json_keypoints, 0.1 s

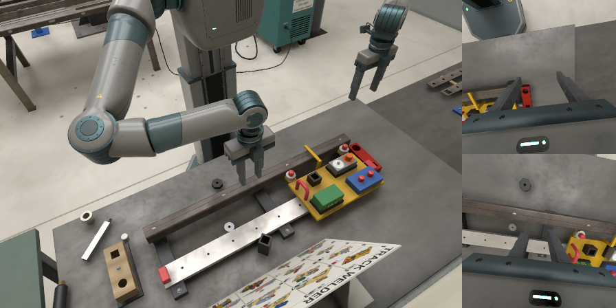R 501 -173 144, 1 1 -100, 3 100 1, 43. L 424 361 178, 0 0 -100, 5 100 0, 90. Base. Camera 926 -448 835, -58 30 -76, 51 86 -5
{"right": {"points": [500.4, -173.4, 264.4, 500.3, -204.1, 144.3, 502.4, -141.4, 144.6]}, "left": {"points": [423.5, 361.2, 298.4, 426.5, 415.7, 178.3, 421.2, 306.1, 178.6]}, "base": [0.0, 0.0, 0.000]}

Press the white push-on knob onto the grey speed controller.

{"right": {"points": [485.0, -237.5, 260.7, 484.3, -268.7, 140.7, 486.4, -206.0, 140.8]}, "left": {"points": [423.5, 360.7, 298.6, 426.5, 415.4, 178.5, 421.2, 305.8, 178.6]}, "base": [0.0, -0.1, 0.000]}
